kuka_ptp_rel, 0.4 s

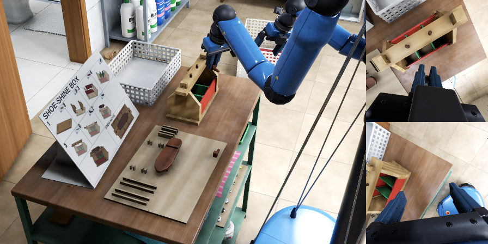R joints -5 -18 134 0 -91 -136, 398 -186 201, 42 4 -91, -56 -78 -29, 94. L joints -23 11 108 1 -103 -4, 506 32 214, 25 -12 -96, -45 -89 -1, 13. Torso joints 831. Base. Camera -273 1386 1152, 44 -66 -61, -83 -56 1

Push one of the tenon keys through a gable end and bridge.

L: PTP_REL {A1 -1.85, A2 9.16, A3 -9.24, A4 6.04, A5 0.07, A6 -12.47}
L: GRIP(0.0)
